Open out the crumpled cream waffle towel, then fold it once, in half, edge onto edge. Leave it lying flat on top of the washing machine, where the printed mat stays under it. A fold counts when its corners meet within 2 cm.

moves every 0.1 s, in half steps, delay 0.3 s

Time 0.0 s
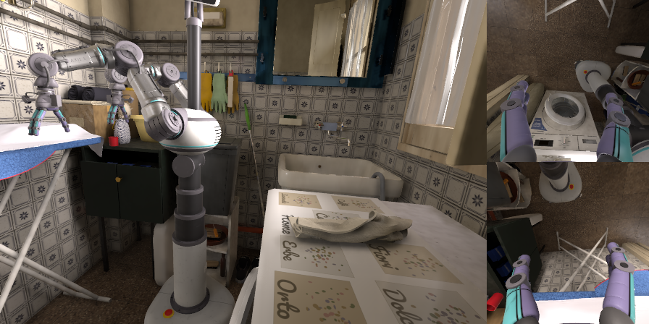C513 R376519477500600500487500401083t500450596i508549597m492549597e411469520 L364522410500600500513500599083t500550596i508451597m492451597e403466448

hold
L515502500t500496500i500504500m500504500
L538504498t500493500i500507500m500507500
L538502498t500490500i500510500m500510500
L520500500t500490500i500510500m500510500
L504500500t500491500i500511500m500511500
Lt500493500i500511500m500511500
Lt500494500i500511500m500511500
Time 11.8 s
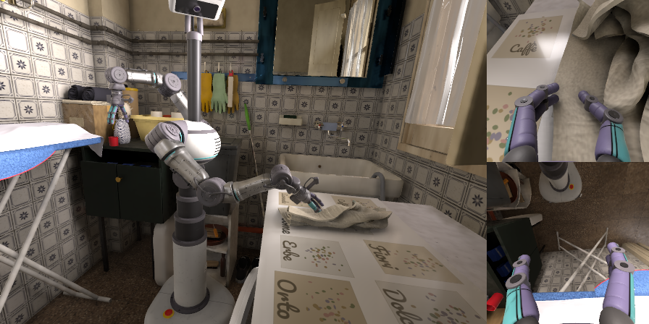C513 R376519477500600500487500401083t500450596i508549597m492549597e413479519 L563576426578562508493521403021t500517596i508485597m492485597e478568425

L483502577501502509500t500498500e501504535
L485500572501502509500
L487500562499502508500t500498499
L489502552500502506500
L489502541500502506500
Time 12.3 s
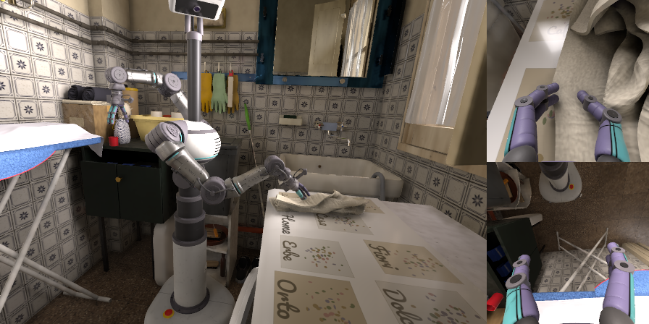C513 R376519477500600500487500401083t500450596i508549597m492549597e413479519 L558575445573568507490520403020t500516596i508485597m492485597e478570436

L494500524
L499500508
hold
hold
Lt500500501
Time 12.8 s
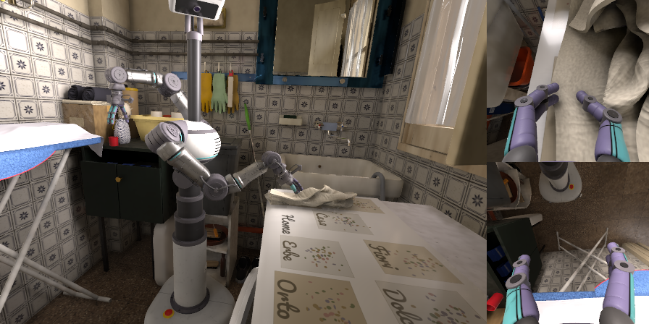C513 R376519477500600500487500401083t500450596i508549597m492549597e413479519 L556576454570571505487519403019t500515596i508485597m492485597e478570441

hold
Lt500501500i500499500m500499500
L500486500488490502500t500505500i500496500m500495500
L497464501471478503500t500510500i500493500m500490500
L498452499460472503500t500512500i500490500m500489500
L500454496458470502500i500491500
L505462489458470502500
L511472485458470502500
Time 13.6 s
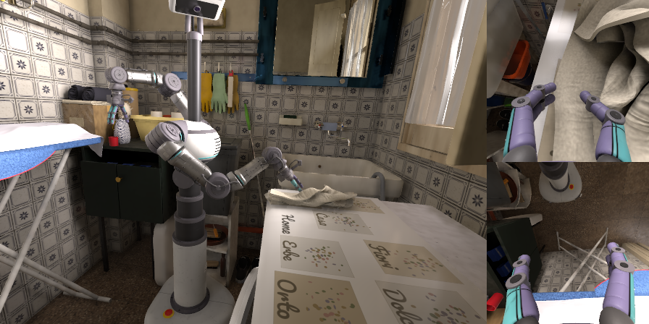C513 R376519477500600500487500401083t500450596i508549597m492549597e413479519 L556569454568573501501500400035t500523596i508479597m492477597e481566439

L515480480457470504500e518470473
L518484477457470504500
L519486475460470503500
L519488475460470503500
L520488474457472504500
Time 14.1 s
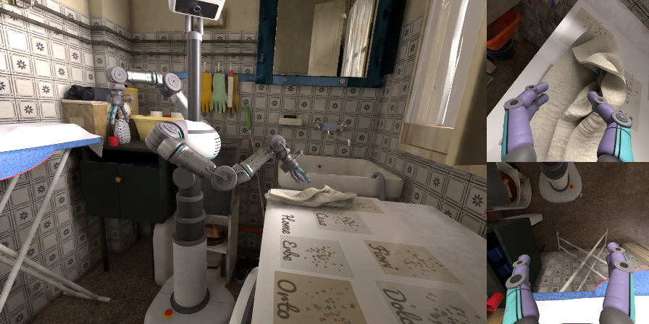C513 R376519477500600500487500401083t500450596i508549597m492549597e413479519 L559562450567573490530461413044t500528596i508473597m492473597e486558434

L520488474457472504500
L519486475458470502500e506486492
L518486473458470502500e504490495
L520488474458470502500e504490495
L519488475460470503500e504490495
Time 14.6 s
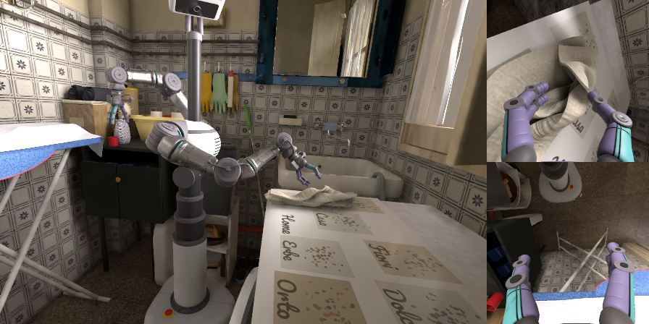C513 R376519477500600500487500401083t500450596i508549597m492549597e413479519 L564558442569569481552433446044t500528596i508473597m492473597e489552430

L511490483471480503500e503494499
L505496493488492502500
hold
L500500500500500500500
hold
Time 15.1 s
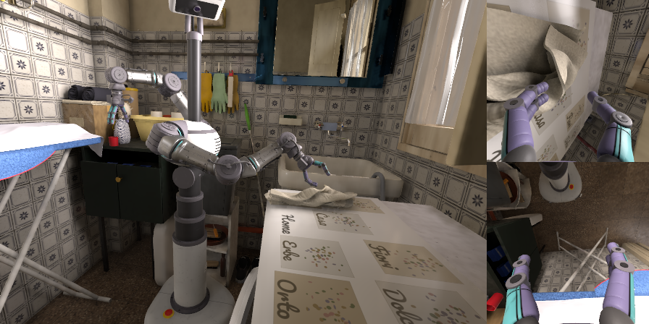C513 R376519477500600500487500401083t500450596i508549597m492549597e413479519 L568556437573565476561424479044t500528596i508473597m492473597e489550429

L507506499
L518514494
L523518492
L524520490
L525518491e505488524
L525516491499500497500e507492540
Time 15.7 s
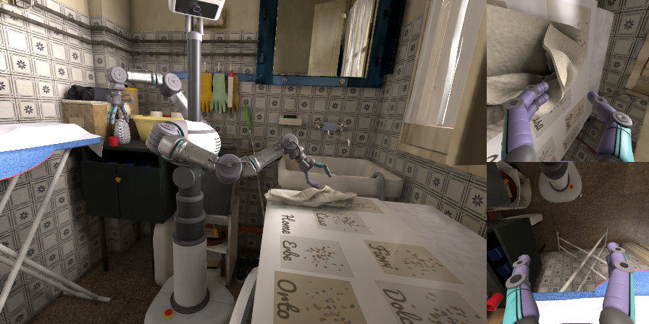C513 R376519477500600500487500401083t500450596i508549597m492549597e413479519 L571558436572565476561424479044t500528596i508473597m492473597e490549430

L515516495498500499500e504496532
L505510498e500498515
hold
hold
hold
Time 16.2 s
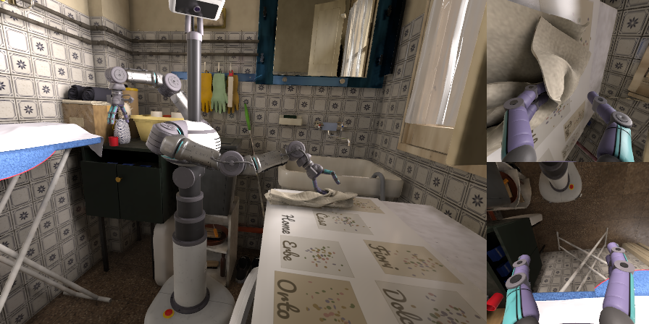C513 R376519477500600500487500401083t500450596i508549597m492549597e413479519 L576563434573564476561423480044t500528596i508473597m492473597e491547437

hold
Lt500499500i500501500m500501500
Lt500495500i500505500m500505500
hold
Lt500495500i500505500m500505500
Lt500495500i500505500m500505500
Lt500495500i500505500m500505500
Lt500495500i500505500m500505500
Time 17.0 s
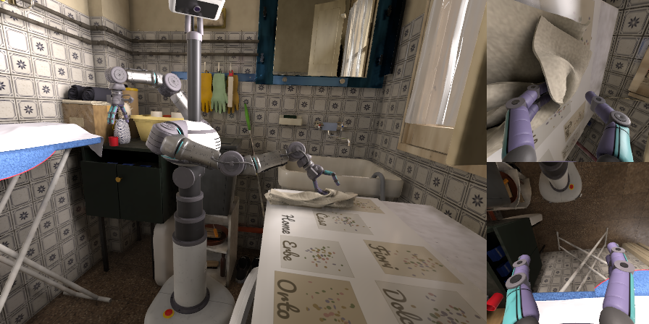C513 R376519477500600500487500401083t500450596i508549597m492549597e413479519 L576563434573564475561423480037t500524596i508477597m492477597e491547437

Lt500495500i500505500m500505500
Lt500495500i500505500m500505500
Lt500495500i500505500m500505500
Lt500495500i500506500m500505500
Lt500495500i500505500m500505500
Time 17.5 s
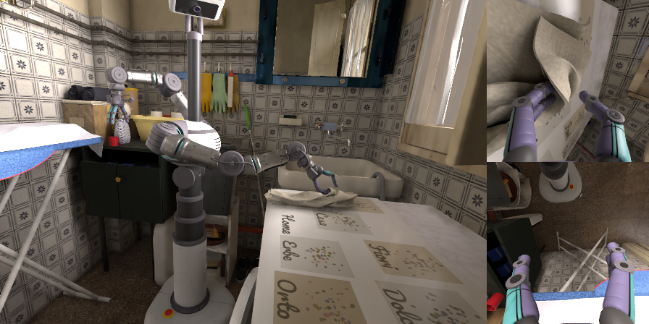C513 R376519477500600500487500401083t500450596i508549597m492549597e413479519 L576563434573564475561423480022t500517596i508484597m492483597e491547437

Lt500495500i500506500m500505500
Lt500495500i500506500m500506500
Lt500495500i500506500m500506500
Lt500494500i500506500m500507500
Lt500494499i500506499m500507499
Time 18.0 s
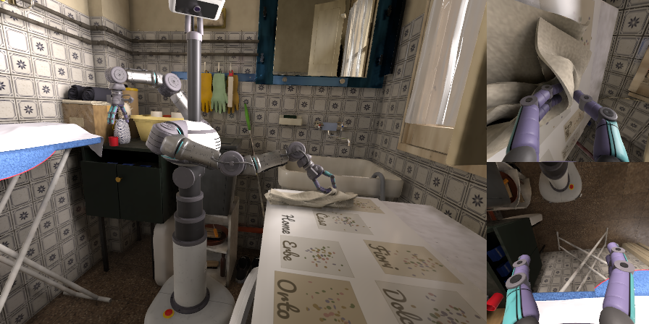C513 R376519477500600500487500401083t500450596i508549597m492549597e413479519 L576563434573564475561423480009t500510596i508491597m492489597e491547437

Lt500493499i500507499m500508499
Lt500494499i500508499m500508499
Lt500496498i500505498m500506498
Lt500482490i500515492m500515492
Lt500470477i500525483m500525483
Lt500465465i500531475m500531475
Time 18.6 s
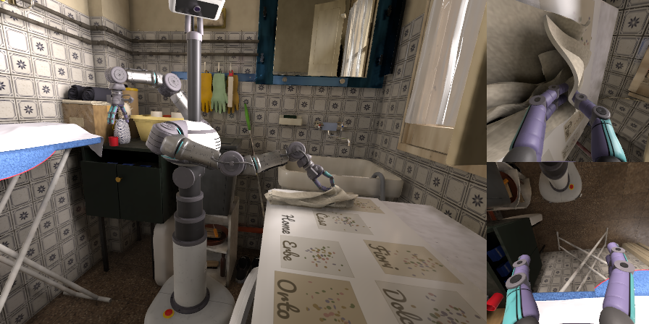C513 R376519477500600500487500401083t500450596i508549597m492549597e413479519 L576563434573564475561423480000t500507597i508497598m492496598e491547437

hold
Lt500467467i500528477
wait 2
L499490487516512492500
L499484471533524483500
L498484464539528480500
L498482464539528480500m500530476
L497482466537526479500
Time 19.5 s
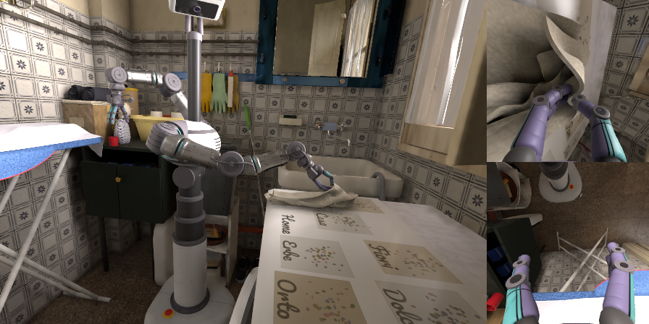C513 R376519477500600500487500401083t500450596i508549597m492549597e413479519 L576561431575562477553423465000t500504596i508500597m492497598e491548435

L497482466536526481500
L498482464538528481500
L498484464539528480500
L497482466537528479500
L499482467536528481500
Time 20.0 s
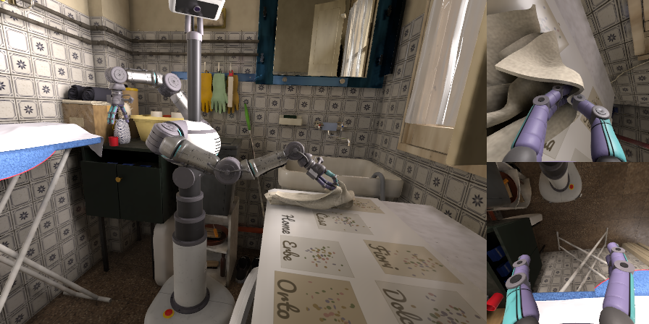C513 R376519477500600500487500401083t500450596i508549597m492549597e413479519 L576556421580556478525436428000t500504596i508500597m492497598e489552432

L499484467538526481500
L497484466537526479500
L497488466537528479500
L497492462536528481500
L495496450529524484500t500469469
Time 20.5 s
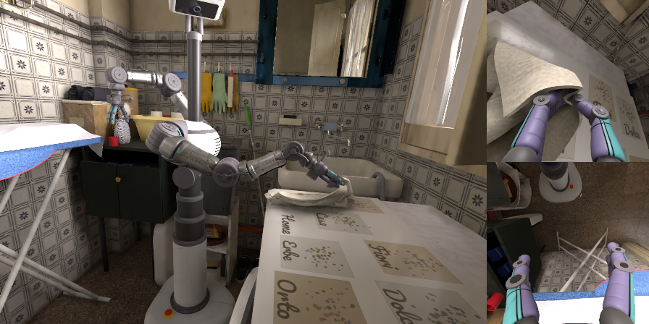C513 R376519477500600500487500401083t500450596i508549597m492549597e413479519 L575552413584549476496461408000t500503596i508501597m492496598e489553431

L493500439518518488500
L492510432513516490500
L491518429513514490500
L490528435509512493500
L492534442505512493500
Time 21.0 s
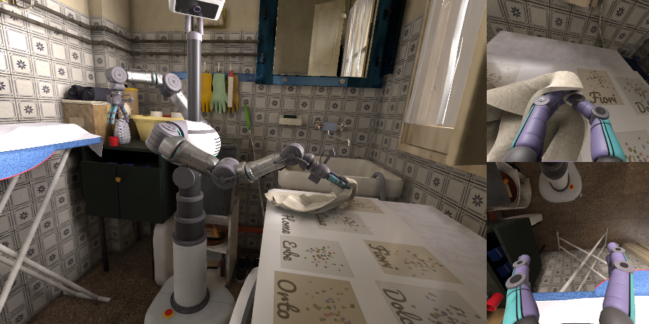C513 R376519477500600500487500401083t500450596i508549597m492549597e413479519 L573551396585542468470490405000t500503596i508501597m492496598e488553428

L494540448504510495500
L494544452504508495500
L493546454502506494500
L493544456502506496500
L494538463501506498500
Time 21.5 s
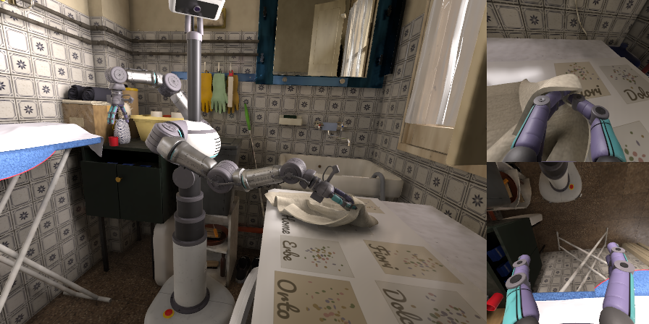C513 R376519477500600500487500401083t500450596i508549597m492549597e413479519 L571561380584539463460498408000t500503596i508501597m492496598e486554420

L498532473
L498530480
L497526481
L498516488
hold
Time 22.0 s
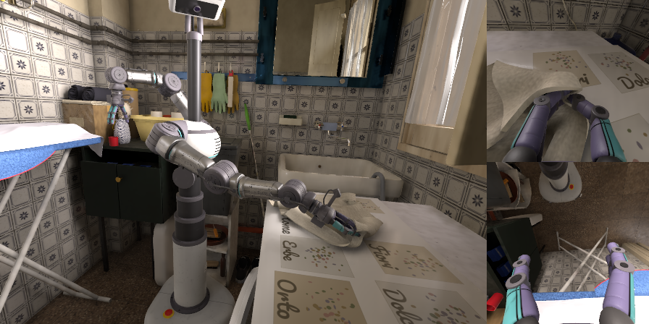C513 R376519477500600500487500401083t500450596i508549597m492549597e413479519 L570571372583538460457500410000t500503596i508501597m492496598e485550414

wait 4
Lt500471472i500523480m500528478
Lt500483487i500509492m500514490
Lt500505499i500485500m500490499
Lt500524500i500474500m500478499
Lt500527501i500472500m500477499
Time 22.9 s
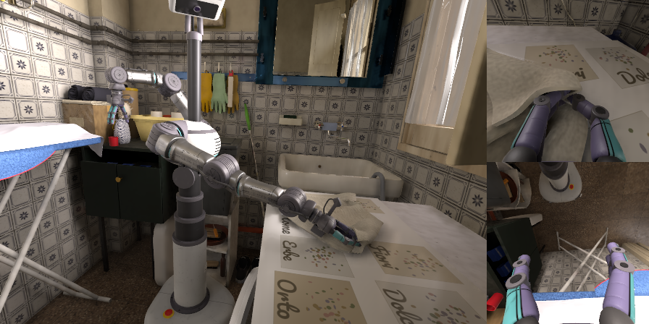C513 R376519477500600500487500401083t500450596i508549597m492549597e413479519 L570574370583538460457500410000t500503595i508501596m492496598e486546412

Lm500484499
Lt500508500i500492500m500494500
Lt500501500i500499500m500499500
hold
hold
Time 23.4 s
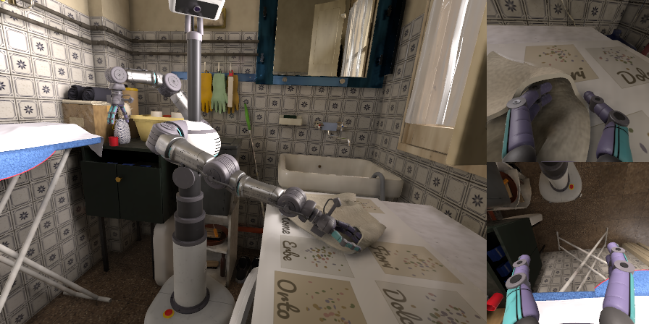C513 R376519477500600500487500401083t500450596i508549597m492549597e413479519 L570574370583538460457500410043t500528596i508473596m492474597e486547412

Li500501500
hold
hold
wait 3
L498496499507502494500
L498486495520510484500
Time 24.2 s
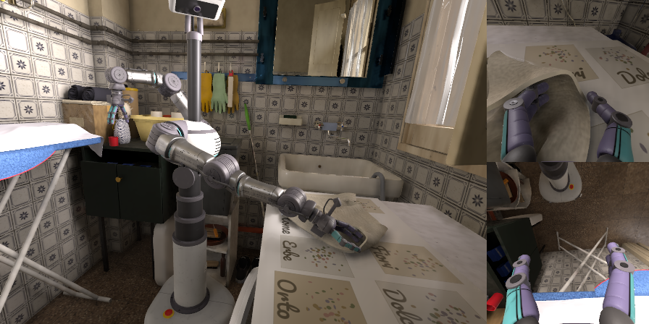C513 R376519477500600500487500401083t500450596i508549597m492549597e413479519 L570574370583538460457500410043t500528596i508473597m492474597e486547412

L498478490532516476500
L497476488538520472500
L494476484538520472500
L490474478536520472500
L486474472536520472500
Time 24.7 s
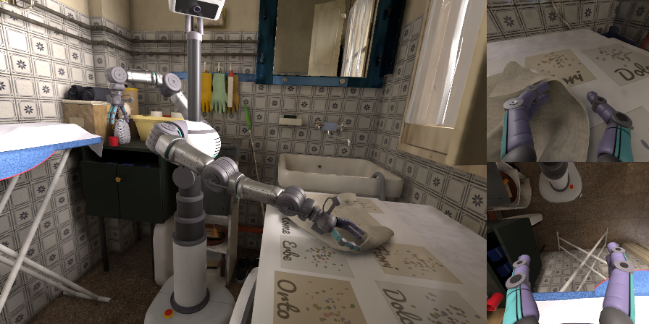C513 R376519477500600500487500401083t500450596i508549597m492549597e413479519 L569570368585534459450522416043t500528596i508473597m492474597e485550413

L485476468535518473500
L486480470531516478500
L492490484516508487500
hold
L500500500500500500500
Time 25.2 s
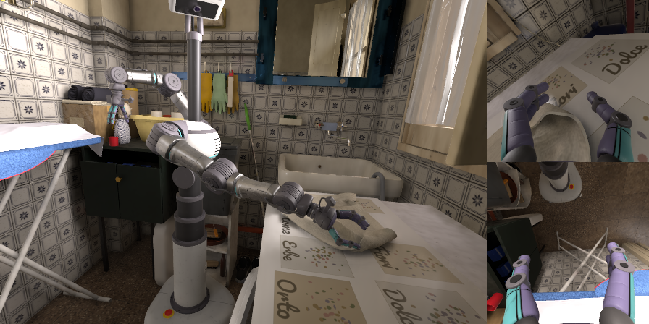C513 R376519477500600500487500401083t500450596i508549597m492549597e413479519 L566564361584527454448561440043t500528596i508473597m492474597e485550413

hold
hold
L488494528496502516500t500499500i500501500m500501500
L474488552493504532500t500494500i500505500m500505500
L464488561493506538500t500498500i500501500m500501500
L461488568490506544500
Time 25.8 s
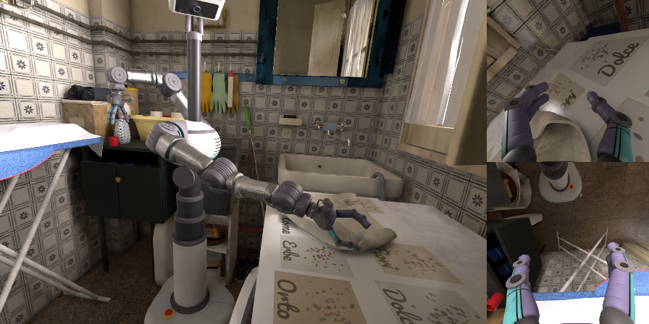C513 R376519477500600500487500401083t500450596i508549597m492549597e413479519 L564562364582532452443559443042t500527596i508474597m492474597e485553417

L457486571491508546500t500502500
L456484573491508546500e500510548
L457486575491508548500e494514526
L458486574491508548500e496508520
L460486574491506548500e500500520
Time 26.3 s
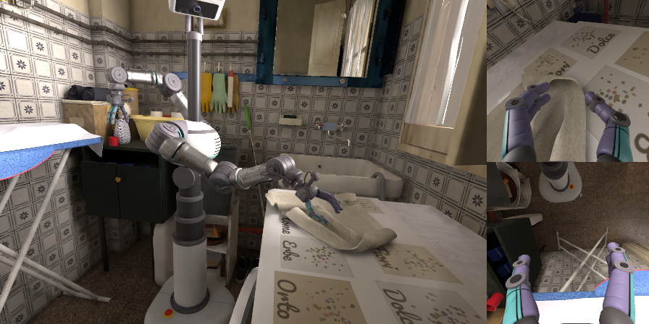C513 R376519478500600500487500401083t500450596i508549597m492549597e413479519 L553559381562555444423530444040t500526596i508475597m492475597e486558435

L459488576492506549500e503494519
L466490560494506539500e504492517
L483496530496502520500
hold
hold
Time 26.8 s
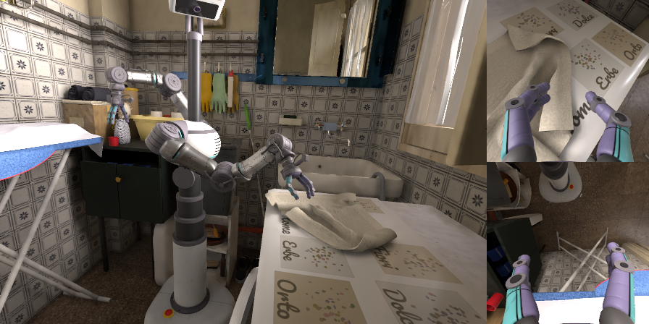C513 R376519477500600500487500401083t500450596i508549597m492549597e413479519 L541556401529571435415488448040t500526596i508475597m492475597e486559440

hold
hold
L515524511504504521500
L526546520506506542500
L520546519506504537500
L511538511503502523500
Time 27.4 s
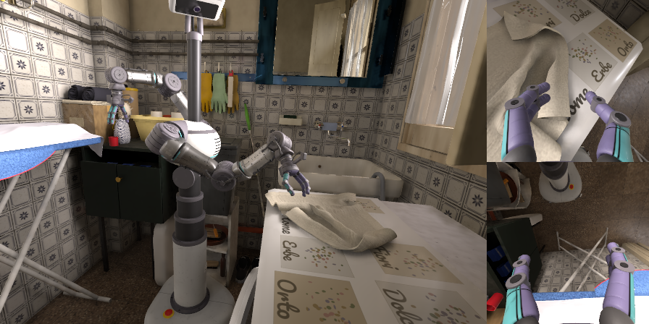C513 R376519477500600500487500401083t500450596i508549597m492549597e413479519 L543558402523573436416482449040t500526596i508475597m492475597e487557440

L505530504
L501526503501500503500
L499526502
L500524500
L500514500
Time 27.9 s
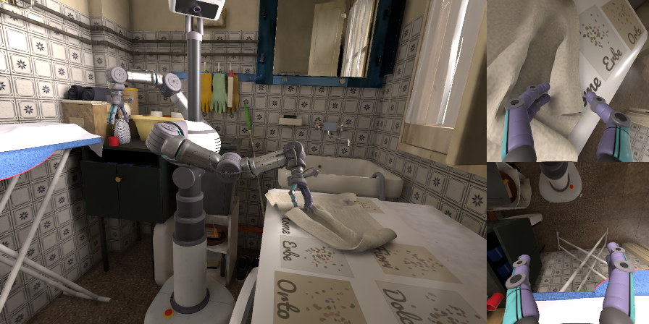C513 R376519477500600500487500401083t500450596i508549597m492549597e413479519 L545569405507578438420467450040t500526596i508475597m492475597e490551439

hold
hold
L498500499t500498500i500502500m500502500
L494502498t500495500i500505500m500505500
L494502498
L495502496t500495500i500505500m500505500
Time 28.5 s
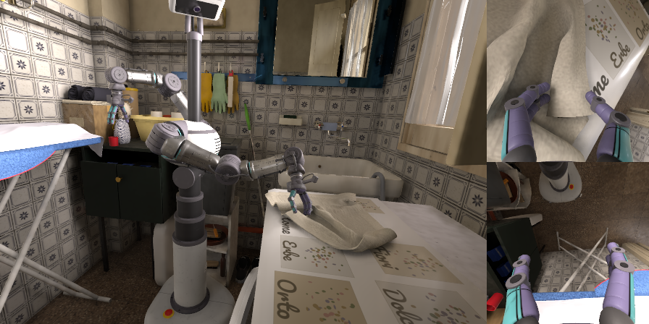C513 R376519477500600500487500401083t500450596i508549597m492549597e413479519 L545572405507578438420467450040t500526596i508475597m492475597e489553439

L493500495t500495500i500505500m500505500
L493500495t500495500i500505500m500505500
L494502498t500495500i500505500m500505500
L494502498t500495500i500505500m500505500
L496502498t500495500i500505500m500505500
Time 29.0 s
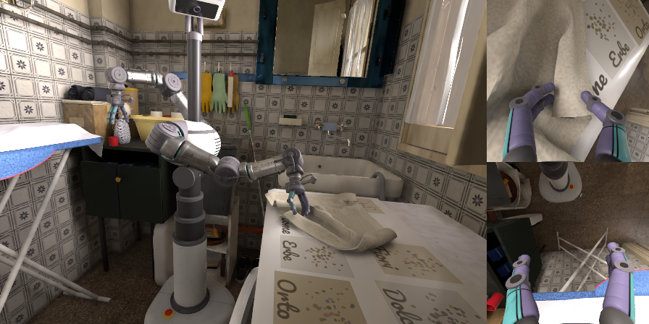C513 R376519477500600500487500401083t500450596i508549597m492549597e413479519 L544572404507578438420467450026t500519596i508481597m492481597e488555439

L497502497t500495500i500505500m500505500
L500502500t500495500i500505500m500505500
L504502502t500495500i500505500m500505500
L504500502t500495500i500505500m500506500
L502500501t500494500i500505500m500506500
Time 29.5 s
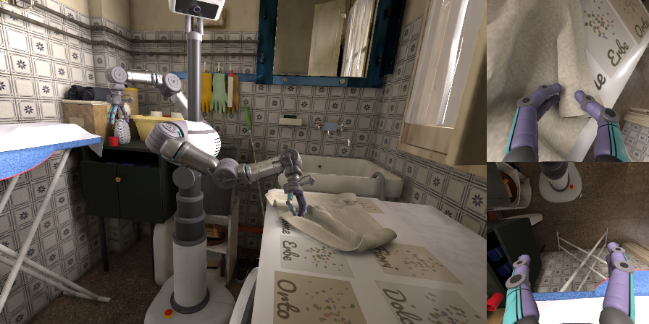C513 R376519477500600500487500401083t500450596i508549597m492549597e413479519 L542573403507578438420467450013t500512596i508489597m492488597e487556439

Lt500494499i500505500m500507499
Lt500493499i500505500m500507499
Lt500492499i500505500m500508499
Lt500497499i500505500m500508499
Li500505500m500510498
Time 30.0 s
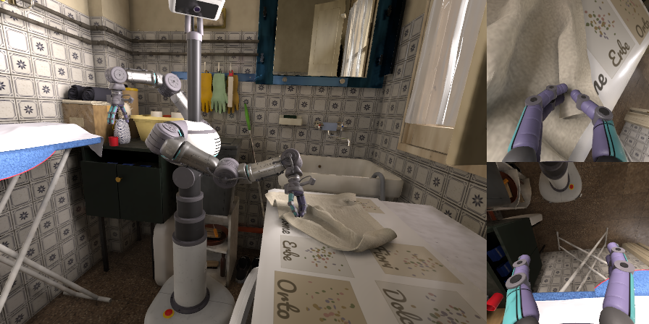C513 R376519477500600500487500401083t500450596i508549597m492549597e413479519 L543573403507578438420467450003t500508597i508495597m492492598e488555439

Lt500492496i500505497m500506497
Lt500483491i500510494m500510494
Lt500477485i500515490m500514490
Lt500479485i500515490m500515490
Lt500484488m500512492
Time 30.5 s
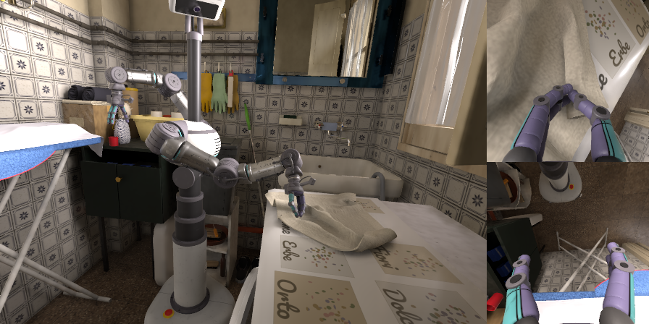C513 R376519477500600500487500401083t500450596i508549597m492549597e413479519 L543573403507578438420467450000t500503596i508501596m492501596e488555439

Lt500491493i500507495
Lm500506496
Lt500491494i500507496m500507496
Li500508496m500508496
Lm500509495
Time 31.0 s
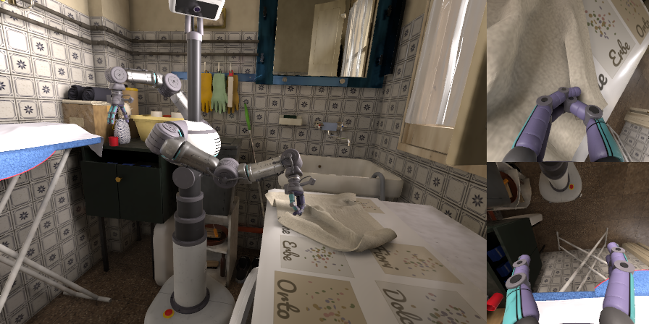C513 R376519477500600500487500401083t500450596i508549597m492549597e413479519 L543573403507578438420467450000t500491590i508508592m492507592e488555439

Lt500491494i500509495
Li500509494m500509494
Li500509494
Lt500491493
hold
hold
hold
hold
hold
hold
hold
hold
Lm500508495
hold
hold
hold
hold
hold
hold
hold
hold
hold
Lm500508495
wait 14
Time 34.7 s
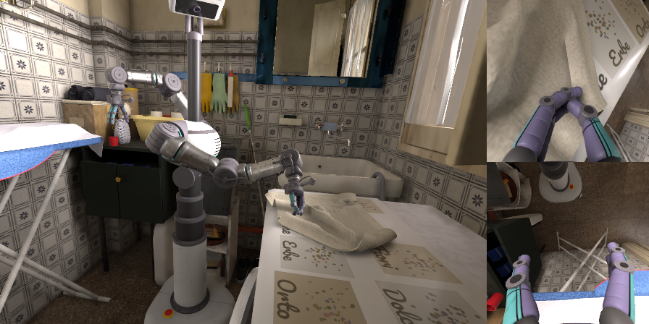C513 R376519477500600500487500401083t500450596i508549597m492549597e413479519 L543573403507578438420467450000t500488590i508510592m492510592e488555439

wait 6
L503488503507496499500i500507495
L503478503516492498500t500499497i500499499m500499499
L501474503520492498500t500515504i500483504m500483504
L497478501523492497500t500532508i500473505m500474505
L493484497521492496500t500530507i500476504m500476504
L488492493521492496500t500525505i500478503m500478503
L486498492520492498500t500511501i500488501
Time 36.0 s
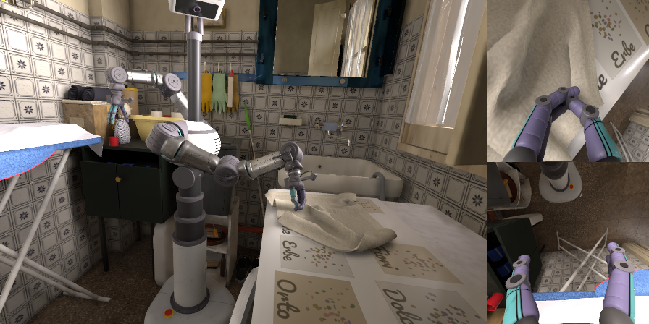C513 R376519477500600500487500401083t500450596i508549597m492549597e413479519 L543568404513587452423478440000t500502593i508497595m492497595e489553438

L485500489518492499500
L487502490516494498500t500501499
L488506493516494498500
L491510496
L496514498
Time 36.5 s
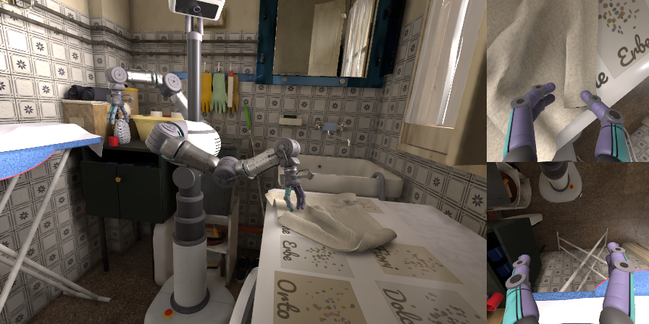C513 R376519477500600500487500401083t500450596i508549597m492549597e413479519 L540568402517593468427490433029t500521597i508480597m492480597e488554437

L500516500
L500516500
L500516500
L500516500
L500510500
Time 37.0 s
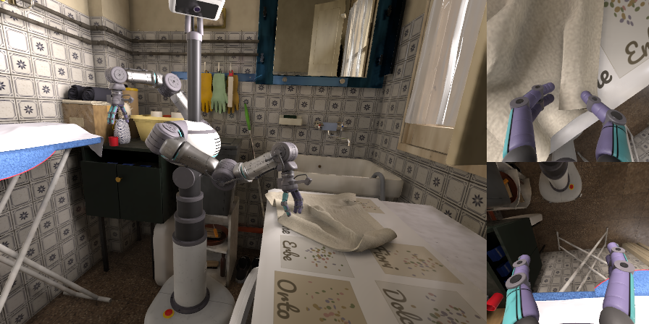C513 R376519477500600500487500401083t500450596i508549597m492549597e413479519 L539572402518594472428493431030t500521596i508480597m492480597e487557436

hold
hold
L500500500509500495500
L500502500515500491500
L500502500509500493500
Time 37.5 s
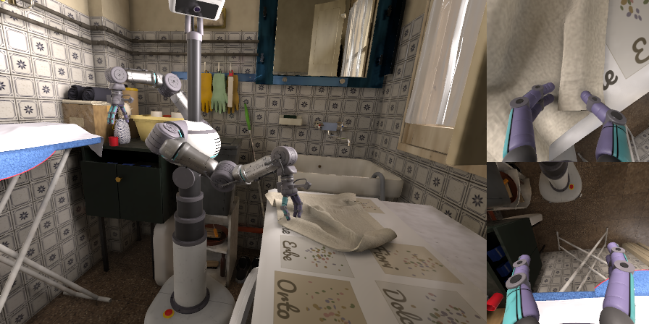C513 R376519477500600500487500401083t500450596i508549597m492549597e413479519 L539574402518594472428493431030t500520596i508480597m492480597e487558436

hold
L500500500t500501500
hold
L500500500501500498500t500498500i500502500m500502500
L497500497504500495500t500495500i500505500m500505500
L495502496509500495500i500505500m500505500
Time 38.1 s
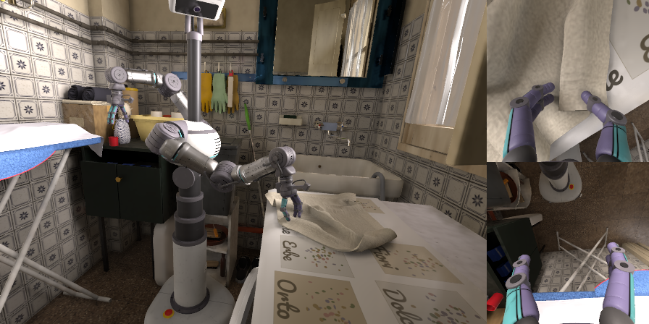C513 R376519477500600500487500401083t500450596i508549597m492549597e413479519 L539574402522595478428501431030t500521596i508480597m492480597e486558436

L495502496508500497500t500495500i500505500m500505500
L495502496506500496500t500495500i500505500m500505500
L495500496509500495500t500495500i500505500m500506500
L496500494513500495500t500495500i500505500
L496500494516500494500t500495500i500505500m500507499
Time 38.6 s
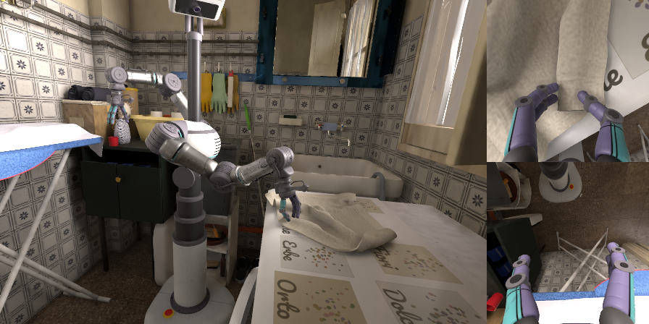C513 R376519477500600500487500401083t500450596i508549597m492549597e413479519 L538575401526595484428508431020t500516596i508486597m492484597e486559436

L496500494518500493500t500495500i500505500m500508499
L496500494522500494500t500494500i500506500m500508499
L496500494521498496500t500494500i500506500m500509499
L497500497513498499500t500493499i500506499m500510498
Lt500493499i500507499m500508498
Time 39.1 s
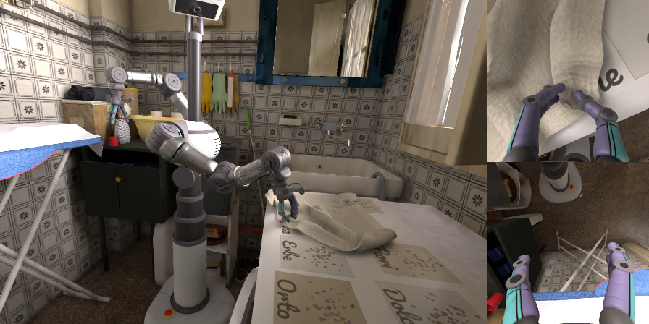C513 R376519477500600500487500401083t500450596i508549597m492549597e413479519 L537574399532595499429523434011t500511597i508493597m492486598e486558433

L500502500t500492499i500506500m500505498
Lt500497499i500504500m500506498
Lt500488494i500506496m500513495
Lt500481488i500512492m500520491
Lt500477485i500514490m500524489
